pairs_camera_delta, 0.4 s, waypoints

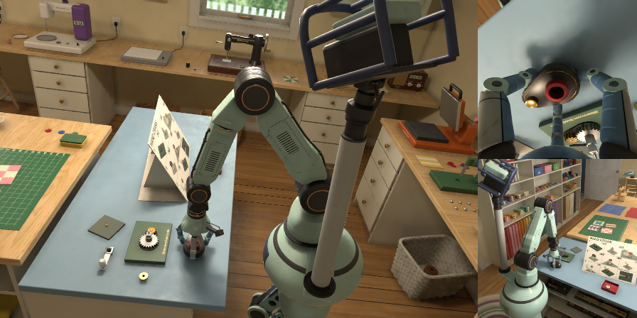R -152 296 1226, -12 83 55, -85 20 -48, 70, tips 0 -44 146, 36 21 146, -38 22 146. Base. Camera 958, 12 -83 -55

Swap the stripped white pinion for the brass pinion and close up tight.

position x=+0 y=-49 z=-32 grip=-15 thumb thumb_x=+0 thumb_y=+14 thumb_z=-3 index index_x=-16 index_y=-10 index_z=-4 middle middle_x=+16 middle_y=-10 middle_z=-4 | base forward=+0 left=+0 turn_left=+0.0
